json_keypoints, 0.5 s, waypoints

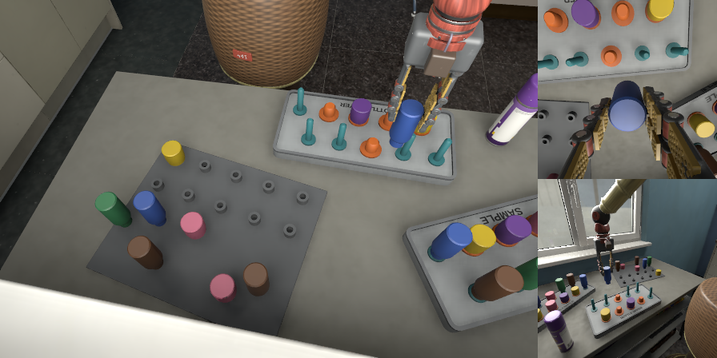R 453 470 218, 1 0 -100, -10 100 0, 42. Base. Camera 932 406 711, -46 -22 -86, -37 93 -4
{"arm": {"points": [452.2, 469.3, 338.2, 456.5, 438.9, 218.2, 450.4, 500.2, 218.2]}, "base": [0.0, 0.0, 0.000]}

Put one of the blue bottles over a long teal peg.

{"arm": {"points": [395.8, 500.0, 318.2, 399.3, 470.2, 198.1, 393.3, 530.6, 198.3]}, "base": [-0.1, 0.2, 0.000]}
